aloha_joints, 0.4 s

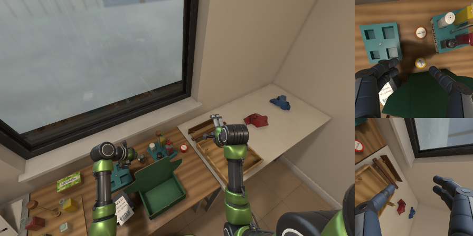R joints 3 2 131 2 -107 -2, 582 -240 379, 91 0 -42, 42 0 91, 79, tips 0 -49 146, 12 47 147, -12 47 147. L joints 6 1 110 42 -94 102, 510 190 202, 17 -1 -99, 21 -98 5, 63, tips 0 40 145, 12 -39 146, -12 -39 146. Torso joints 816. Base. Camera 112 -8 971, 67 -7 -74, -10 -99 0
[0.110, 0.015, 1.916, 0.728, -1.647, 1.779, 0.50, 0.000, 0.040, 0.145, 0.012, -0.039, 0.146, -0.012, -0.039, 0.146, 0.058, 0.030, 2.282, 0.028, -1.874, -0.041, 0.63, 0.000, -0.049, 0.146, 0.012, 0.047, 0.147, -0.012, 0.047, 0.147, 0.816, 0.000, 0.000, 0.000]

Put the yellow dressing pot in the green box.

[0.025, 0.059, 1.580, 0.698, -1.528, 1.828, 0.50, 0.000, 0.041, 0.145, 0.012, -0.040, 0.147, -0.012, -0.040, 0.147, 0.058, 0.030, 2.282, 0.028, -1.874, -0.041, 0.63, 0.000, -0.049, 0.146, 0.012, 0.048, 0.147, -0.012, 0.048, 0.147, 0.816, 0.000, 0.000, 0.000]
